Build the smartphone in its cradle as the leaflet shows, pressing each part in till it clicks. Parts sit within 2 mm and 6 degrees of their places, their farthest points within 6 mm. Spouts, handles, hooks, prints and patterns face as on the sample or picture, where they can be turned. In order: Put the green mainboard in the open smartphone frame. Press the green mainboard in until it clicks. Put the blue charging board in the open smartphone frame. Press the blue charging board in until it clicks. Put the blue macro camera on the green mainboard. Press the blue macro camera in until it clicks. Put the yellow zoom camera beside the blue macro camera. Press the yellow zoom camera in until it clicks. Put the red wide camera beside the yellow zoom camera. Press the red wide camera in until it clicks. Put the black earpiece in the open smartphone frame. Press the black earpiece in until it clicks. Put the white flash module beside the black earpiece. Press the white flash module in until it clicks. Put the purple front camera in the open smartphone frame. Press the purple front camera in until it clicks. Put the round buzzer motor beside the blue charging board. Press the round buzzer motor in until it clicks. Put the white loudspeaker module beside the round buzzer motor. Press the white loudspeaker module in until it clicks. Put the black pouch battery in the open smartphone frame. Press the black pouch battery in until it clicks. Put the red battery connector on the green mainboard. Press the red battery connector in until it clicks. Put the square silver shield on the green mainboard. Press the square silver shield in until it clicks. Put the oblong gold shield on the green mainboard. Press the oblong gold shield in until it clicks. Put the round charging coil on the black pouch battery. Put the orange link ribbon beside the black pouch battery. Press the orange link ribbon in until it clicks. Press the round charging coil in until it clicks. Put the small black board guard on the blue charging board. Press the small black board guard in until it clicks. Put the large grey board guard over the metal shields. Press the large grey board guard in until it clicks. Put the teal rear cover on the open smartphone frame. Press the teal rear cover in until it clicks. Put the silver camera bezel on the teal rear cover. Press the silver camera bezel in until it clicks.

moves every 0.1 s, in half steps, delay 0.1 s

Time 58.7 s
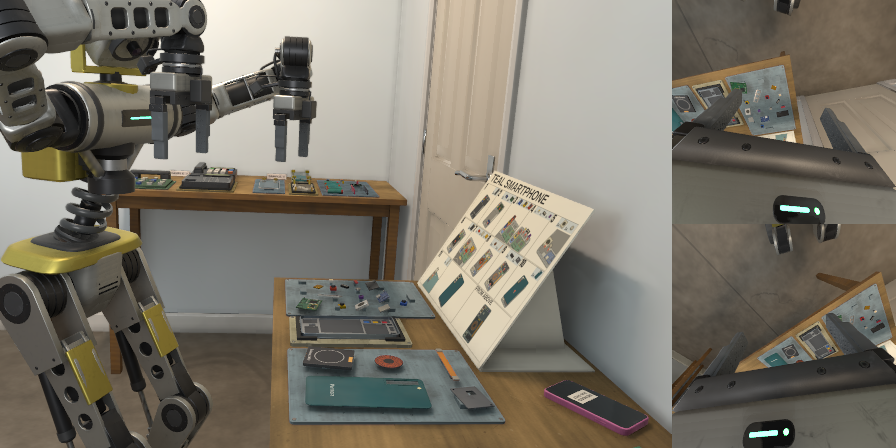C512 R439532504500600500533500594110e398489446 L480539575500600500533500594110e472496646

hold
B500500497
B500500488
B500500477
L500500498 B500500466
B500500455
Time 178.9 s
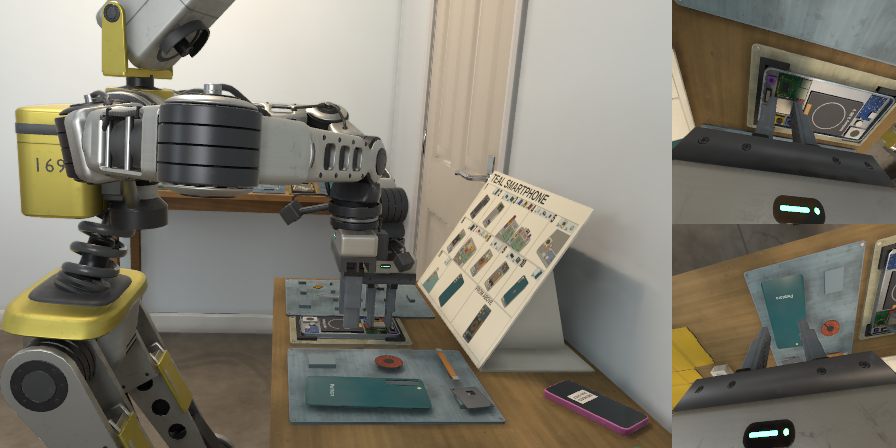C512 R510578446500600500490500600040e475515383 L526604507500600501400500491021e497521567

hold
L500500500500500502504
hold
L500498500
L500492500498500499500
L500490500
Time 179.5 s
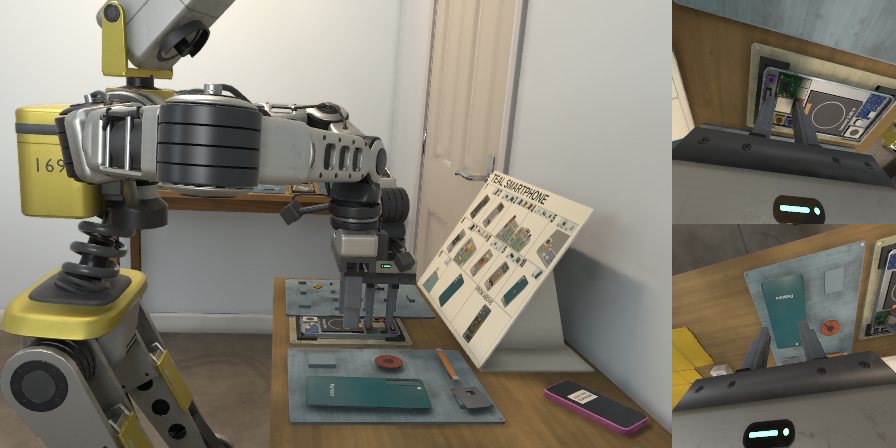C512 R510578446500600500490500600040e475515383 L526604507499600501400499491025e497521567

L500494502
L500500502500500500475
L500502500
L500506500
L500510500
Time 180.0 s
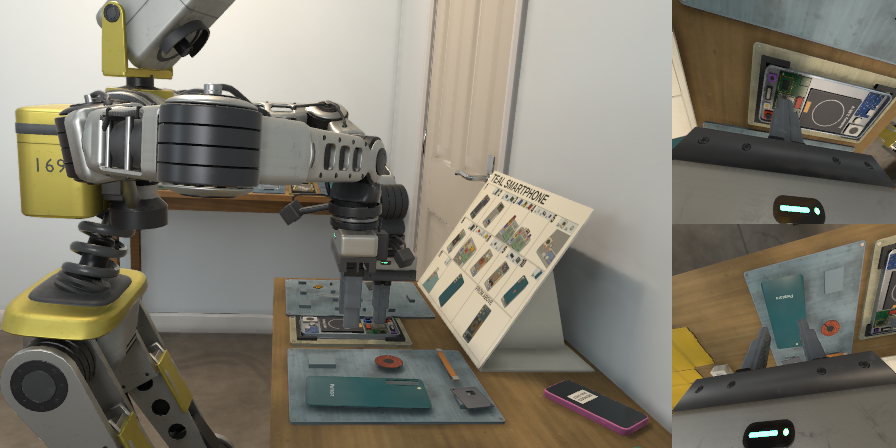C512 R510578446500600500490500600040e475515383 L526603508500600500400500491000e497520568

L500516500
L498522500
L499528502
L499538502
L499542502
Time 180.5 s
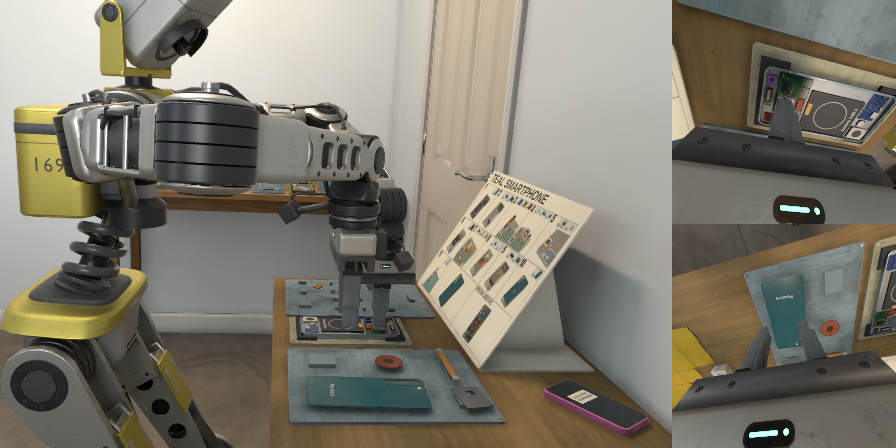C512 R509578446501600500490500600040e475515383 L526604508501600500400501491000e497521568

hold
hold
L499520502e501500498
L499498502500500500500
L494484510
L490474521500502498523
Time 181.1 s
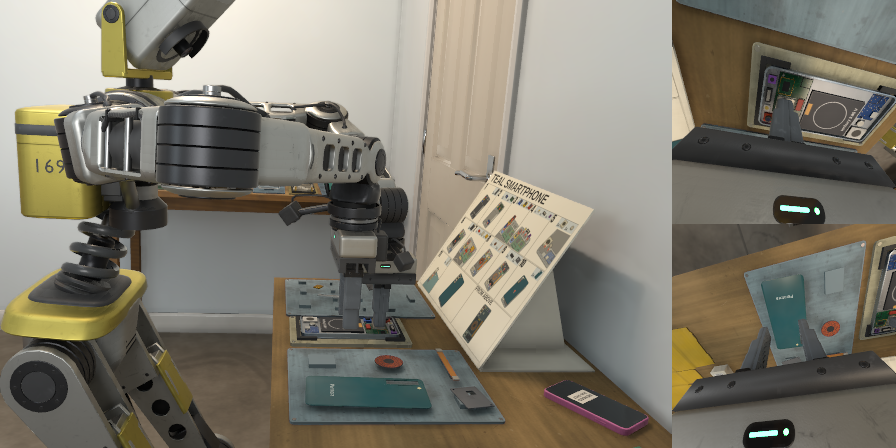C512 R510578446500600500490500600040e475515383 L526604508500600500400500491000e497520567

L481472535500506500500
L473478551500512500500
L464482568500518500500
L459488579500522502500
L456492584500524502500
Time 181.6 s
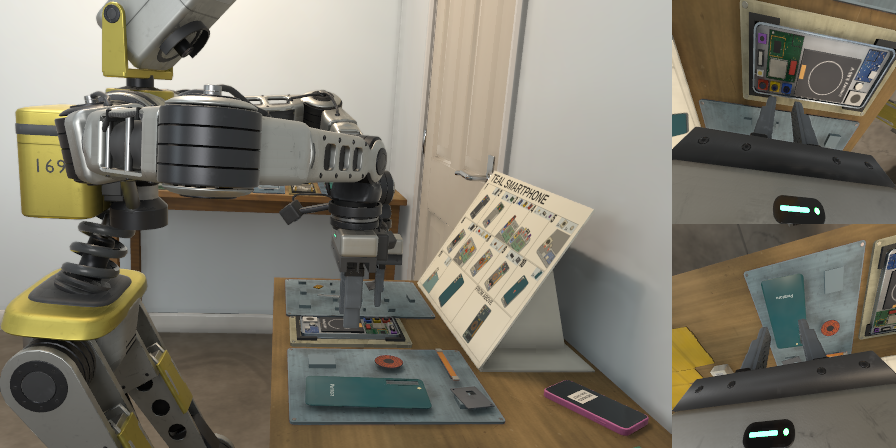C512 R510578446500600500490500600040e475515383 L519597522501600500400501502023e491514585

L456496584500524502500
L455500582500524502500
L455502582500524502500e443492571
L456506584502524500500e437494566
L455510582502524500500e433502563
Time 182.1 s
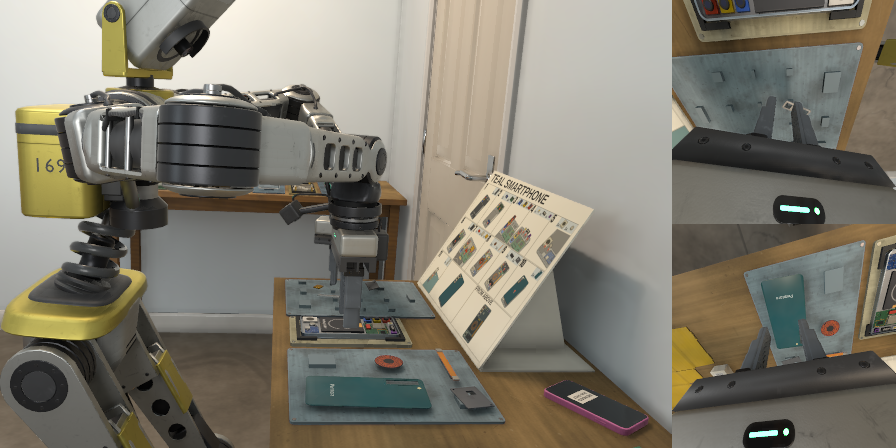C512 R510578446500600500490500600040e475514383 L508597543500600499403500523023e479512602

L460516573500524502500e433514557
L465518563500524502500e437526547
L474522549500520502500e454526531
L485522532500514500500
L491518516502508500500
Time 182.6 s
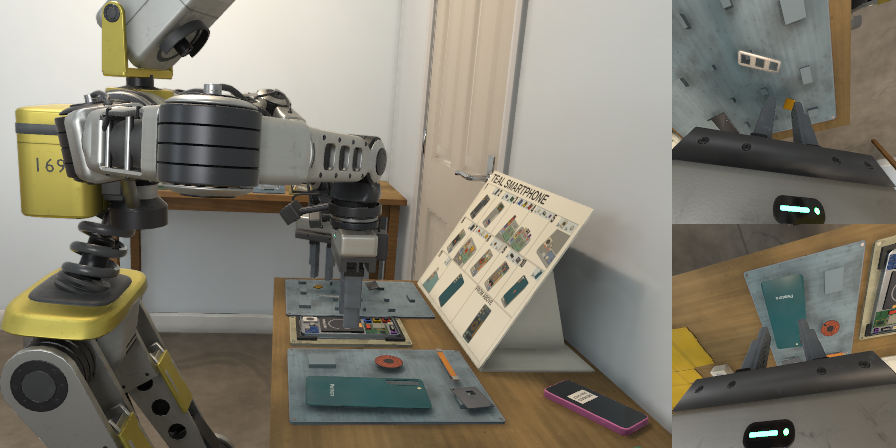C512 R510578446500600500490500600040e475514383 L498601561500600499410500544023e462516617

L496514507
hold
hold
hold
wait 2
L502506500
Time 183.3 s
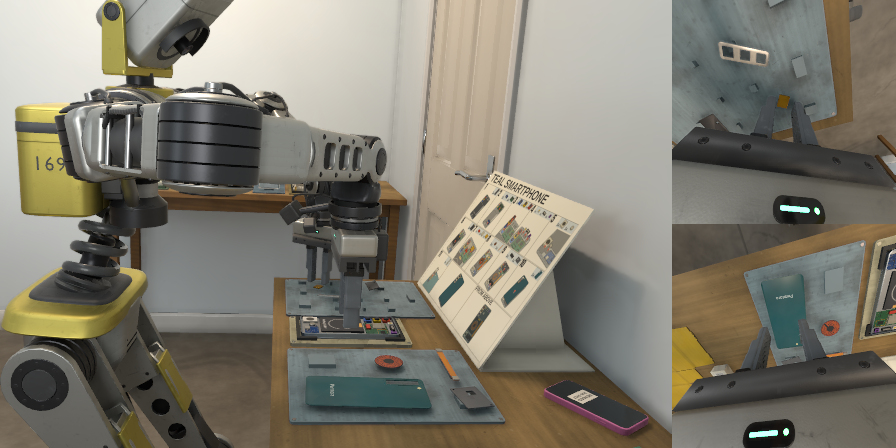C512 R510578446500600500490500600040e475514383 L497604564500600500412500547023e461517617

L502512500498502500500
L500512500
L500510500
hold
hold
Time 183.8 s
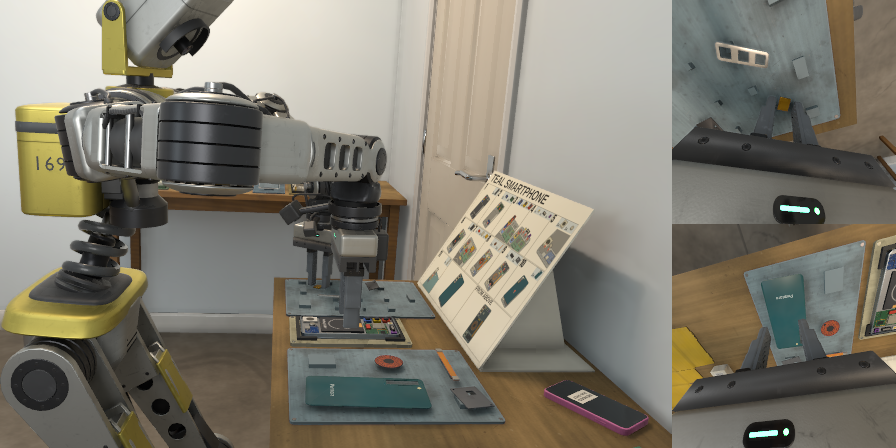C512 R510578446500600500490500600040e475514383 L497606564500600499412500547023e461518617

hold
L500500500500500500497
L500500500500500500496
hold
L500500500500500500497
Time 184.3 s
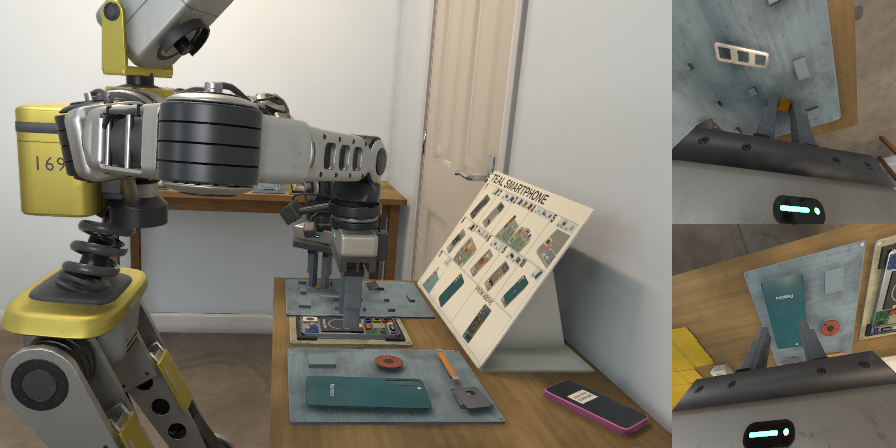C512 R510578446500600500490500600040e475514383 L497606564500600499412500547019e461519617

hold
L500500500500500500497
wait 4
L501490496
L506478488500498500500
L516470470500492500500
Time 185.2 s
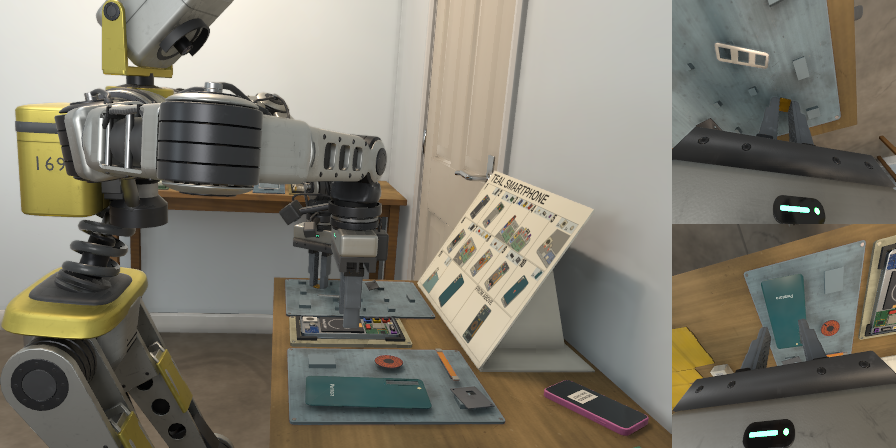C512 R510578446500600500490500600040e475514383 L497606563500600499412500547014e461518617

L527468449500488500500
L539472427500482500500
L544478414500478500500e579484434
L546486405500476500500e580490422
L547490403500476500500
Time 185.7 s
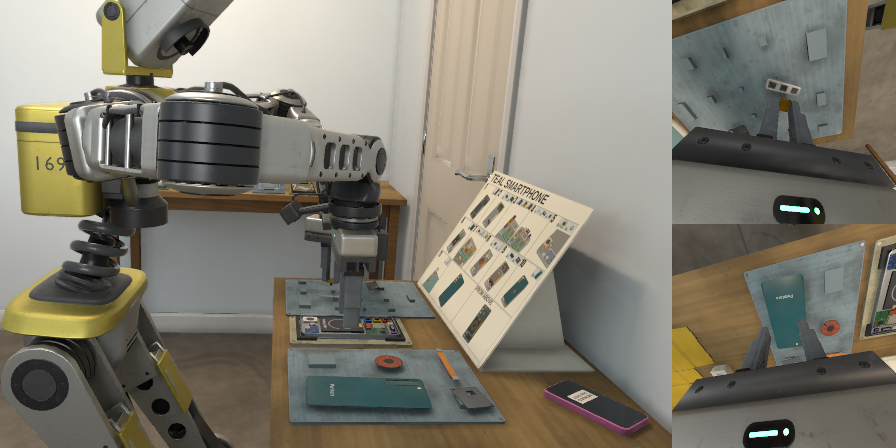C512 R510578446500600500490500600040e475514383 L505598548500600500406500535014e475515607

L548494405500476500500
L548498405500476500500
L548504405500476500500
L548508407500476498500
L542510414500476498500
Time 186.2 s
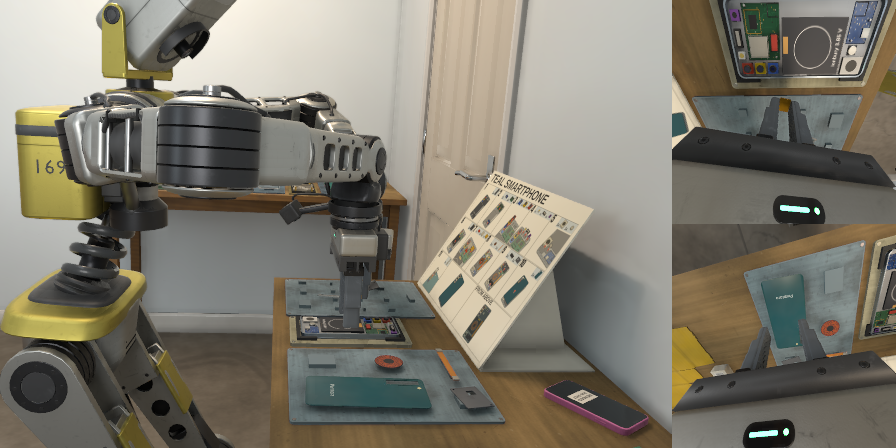C512 R510578446500600500490500600040e475515383 L518597521499600500401499512014e492517583

L536514426500476500500
L528518444500480500500
L522518462500486498500
L513516478498492499500
L506512490
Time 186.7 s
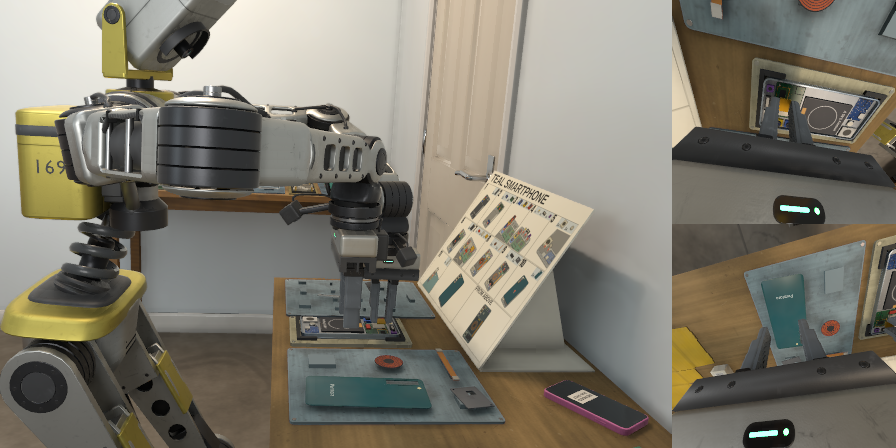C512 R510578446500600500490500600040e475515383 L527602502499600500400499492014e498523563

hold
hold
hold
hold
hold
L500504502502498500500
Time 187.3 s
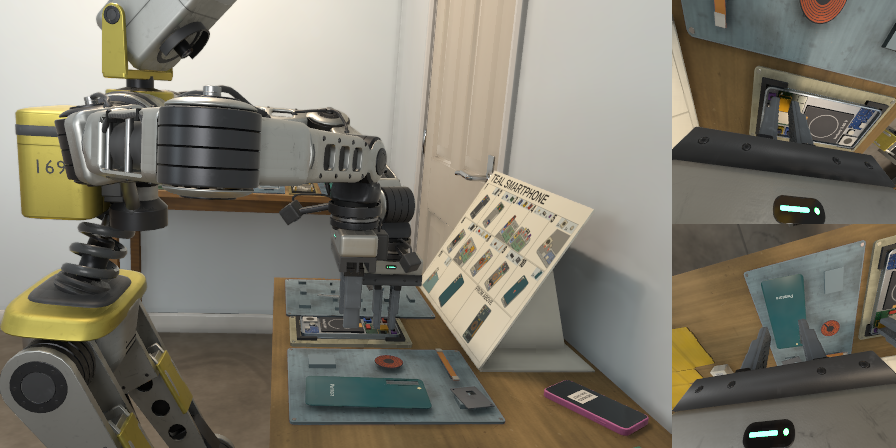C512 R510578446500600500490500600040e475515383 L528603501499600500400499491014e498523563

L499508502
L498508500
L500504500
L500502500
hold
hold
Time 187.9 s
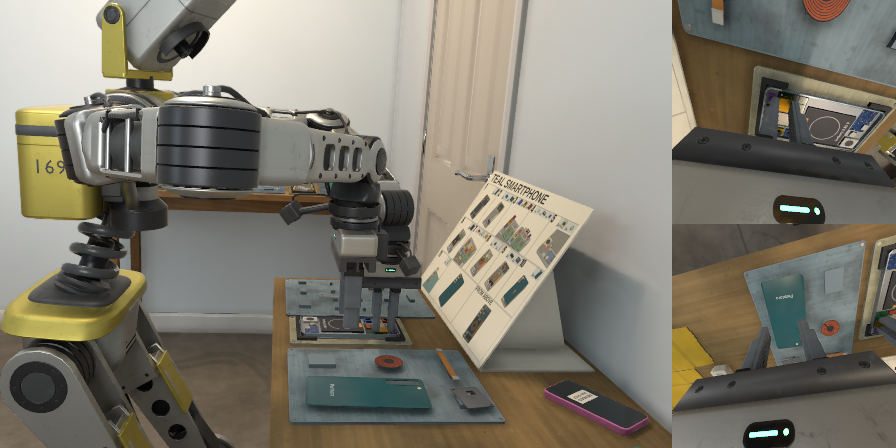C512 R510578446500600500490500600040e475515383 L527604502500600500400500491014e498524562

L500502500500500500504
hold
L500498500
L500492500
L500490500498500500481
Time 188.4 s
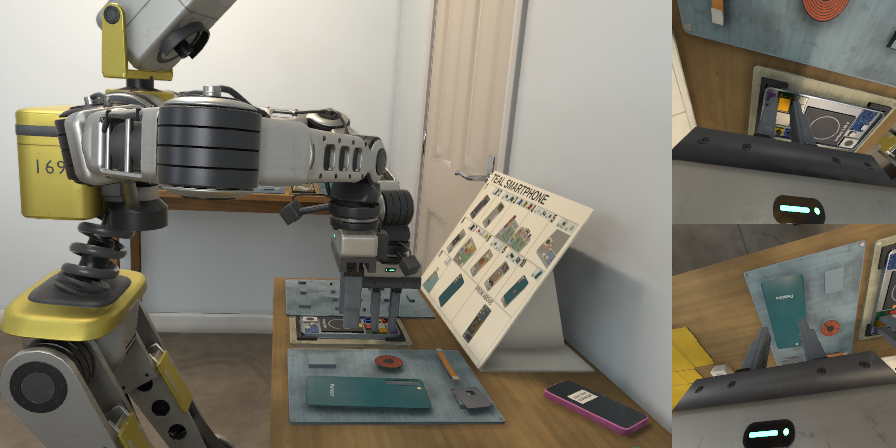C512 R510578446500600500490500600040e475515383 L527604502500600501400500491018e498524562

hold
L500498500500500500500
hold
L500504498
L500512500
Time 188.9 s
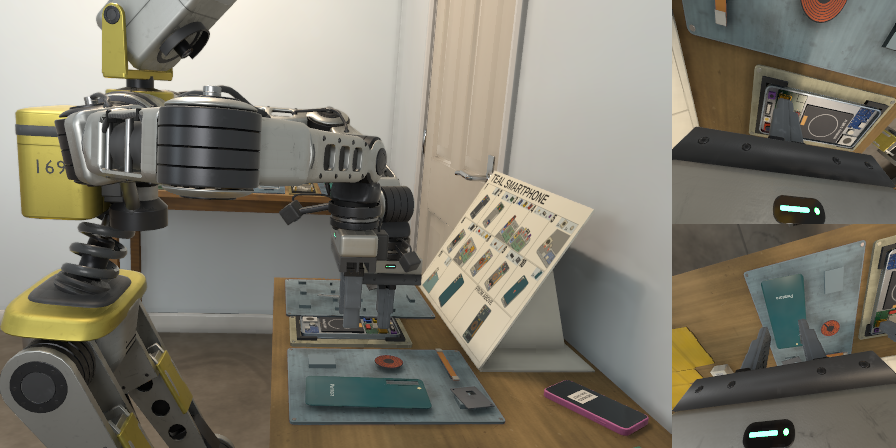C512 R510578446500600500490500600040e475515383 L527602502500600500400500491000e498523563

L500520500
L500522502e501504494
L500530502
L499540504
L499544504
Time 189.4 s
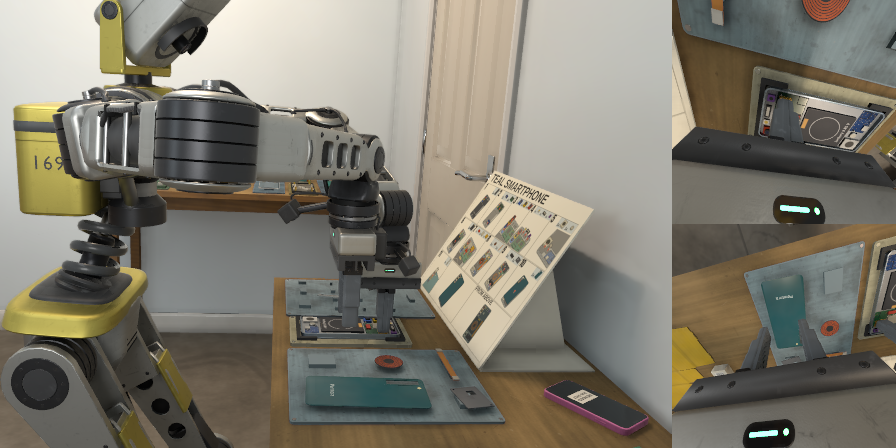C512 R509578446501600500490500600040e475514383 L527604502501600500400501491000e498523562

hold
hold
R508502508500500500500 L499522502
R512506518500500500514 L499500502500500500500
R520512532 L496484509500502500500
R529516545 L490470521500506498540
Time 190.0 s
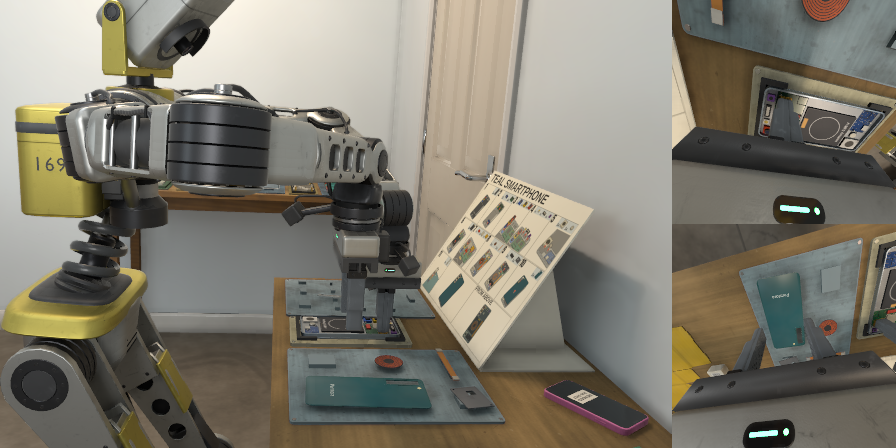C512 R511579448500600500490500600054e477515385 L527604502500600500400500491000e498523562

R538528557 L482462537500518500500
R544540564 L475462553500532500500
R543550562 L467462569500548500500
R540554558 L459462581500560500500
R534556550 L457464588500564502500
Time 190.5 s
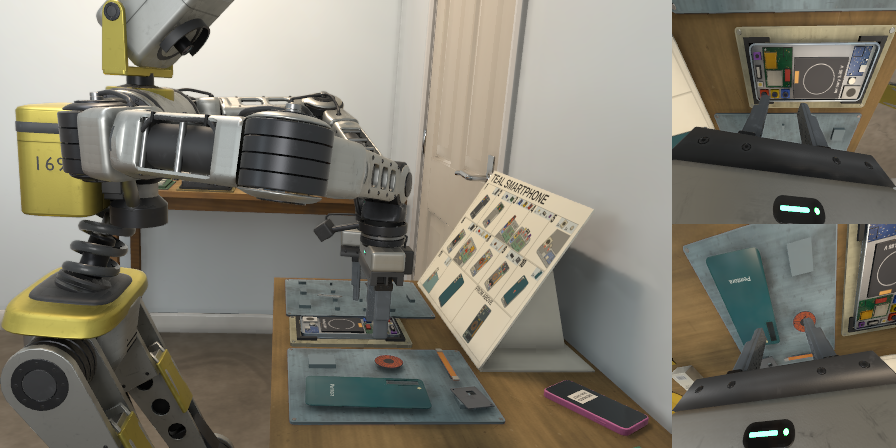C512 R522589464500600500490500600054e490518399 L521594516501600499402501521040e494516577

R528554539 L455468590502566501500
R518546525 L455468589502566501500
R511536514 L455470590500566502500
R506524507 L455472590500564502500e425484577
R500514502e504498507 L455474590502564501500
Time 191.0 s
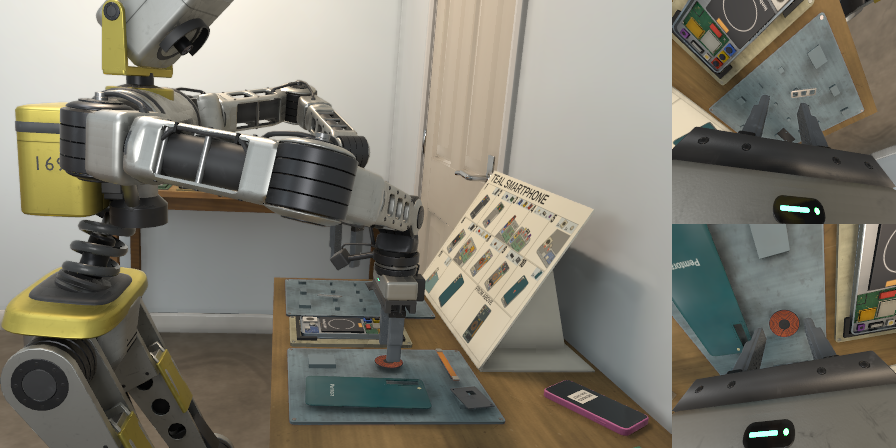C512 R528601472500600500490500600054e496526410 L509585541501600499433501574040e480511601

R500508500e503494505 L459474581502566501500
L465478572500564502500
L472484558500554502500
L479488542502540500500
L487494526502524500500
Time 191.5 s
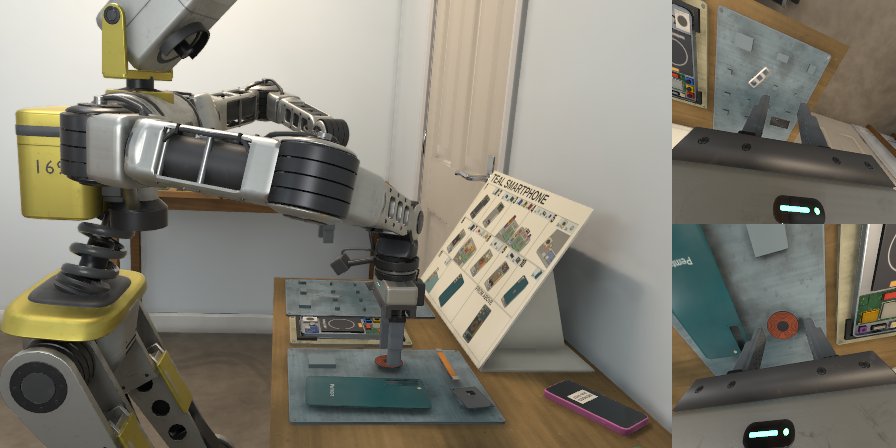C512 R528603472501600500490500600054e497525411 L499579560500600499482501598040e459511617

L493498516500510502500
L497500507500504502500
hold
L500500500
hold
hold
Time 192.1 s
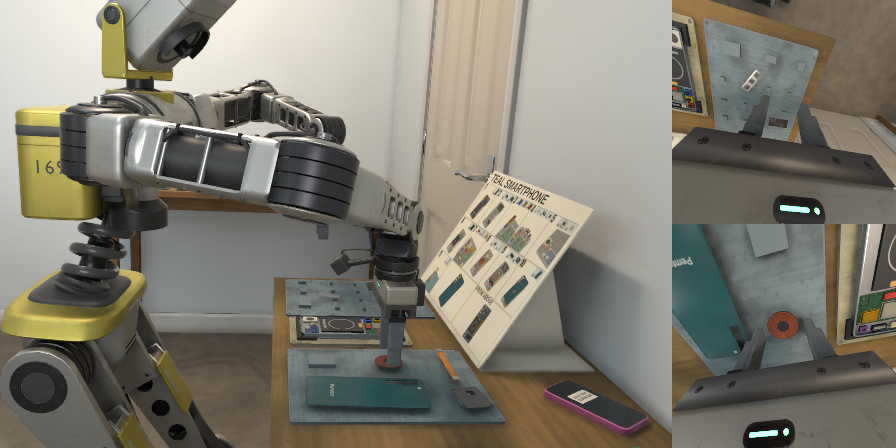C512 R528603472501600500490500600054e497525411 L498578563500600500490500600040e455512620

R500506498
R500510498500498502500
R500512498
R500510500500500500500
hold
hold
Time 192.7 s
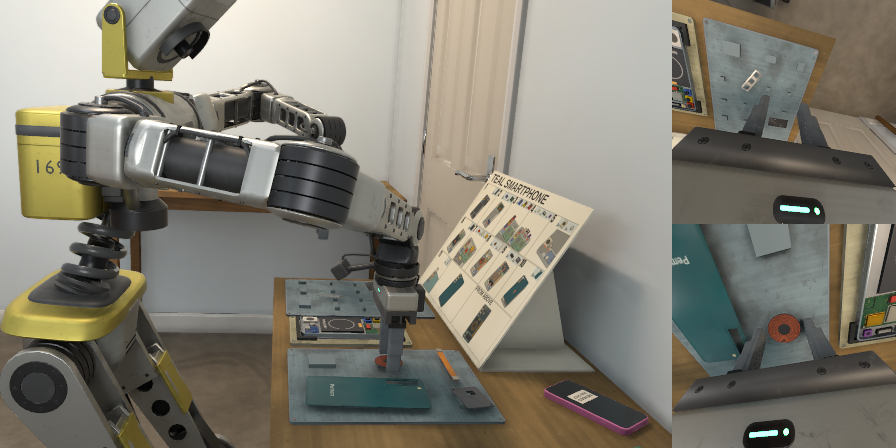C512 R528605472500600500490500599054e497527411 L498578563500600500490500600040e455512620

hold
R500500500500500500497
hold
R500500500500500500497
hold
R500500500500500500497
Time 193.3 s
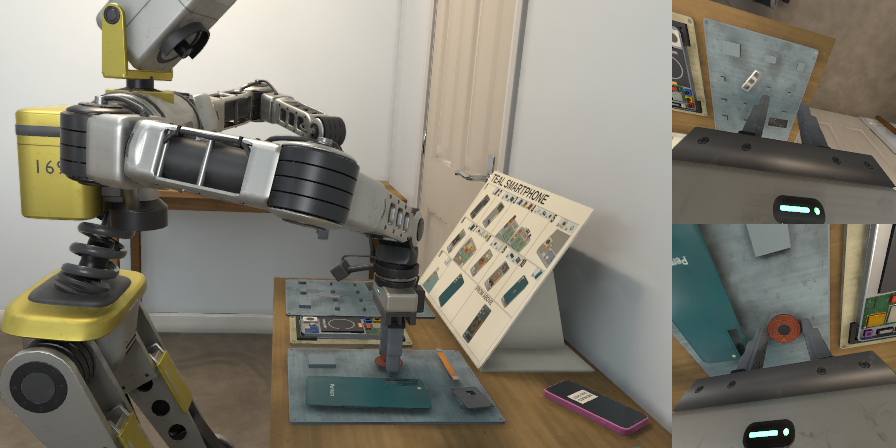C512 R528605472500600500490500599048e497527411 L498578563500600500490500600040e455512620

hold
hold
R500500500500500500497
hold
hold
